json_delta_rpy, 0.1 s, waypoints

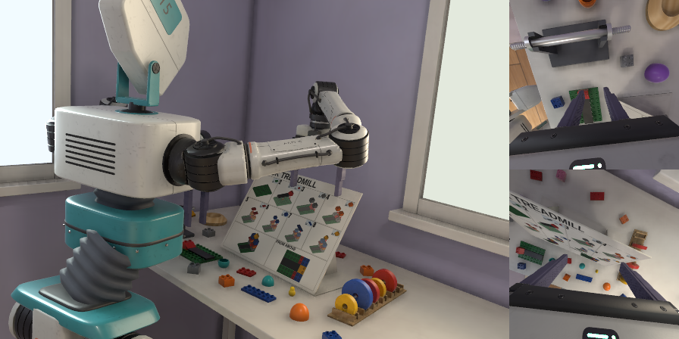R 474 -284 264, 0 0 -100, 0 -100 0, 128. L 432 104 83, 1 0 -100, 97 -23 1, 47. Base. Camera -829 -948 584, 82 54 -19, 57 -82 7

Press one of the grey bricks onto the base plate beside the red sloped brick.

{"right": {"position": {"x": 0.3, "y": -0.1, "z": -0.2}}, "left": {"position": {"x": 94.9, "y": 30.9, "z": 5.4}, "rotation": {"roll": 0.0, "pitch": 0.2, "yaw": -0.5}}, "base": {"forward": 0.0, "left": 0.1, "turn_left": 0.0}}
